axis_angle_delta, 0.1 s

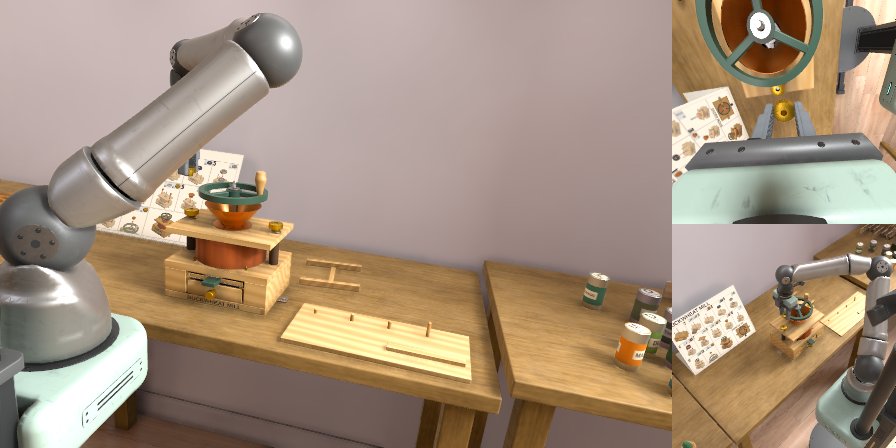R 468 24 276, 0 1 -100, -100 7 0, 28. Base. Camera -475 -470 499, 94 16 -30, 20 -98 10

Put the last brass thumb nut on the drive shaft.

position: 0.5 -3.7 2.1; rotation: -0.02 -0.02 1.00 17.5; gripper: 0.1
